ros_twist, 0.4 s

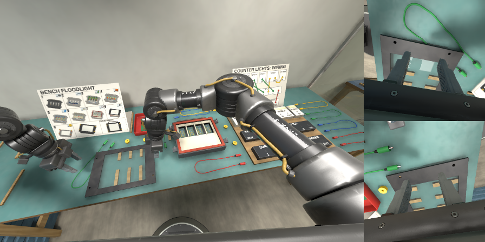R 457 102 972, -2 14 -99, -99 -14 0, 48. L 405 452 973, 2 -14 -99, 99 14 0, 48. Base. Camera 131 -5 1532, 67 -3 -74, -5 -100 0

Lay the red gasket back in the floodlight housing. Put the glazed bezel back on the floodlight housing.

right_twist: {linear: {x: 0.001, y: 0.005, z: -0.115}, angular: {x: 0.00, y: 0.00, z: 0.00}}
right_gripper: {position: 0.048}
left_twist: {linear: {x: 0.000, y: 0.000, z: -0.114}, angular: {x: 0.00, y: 0.00, z: 0.01}}
left_gripper: {position: 0.048}
cmd_vel: {linear: {x: 0.000, y: 0.000}, angular: {z: 0.000}}
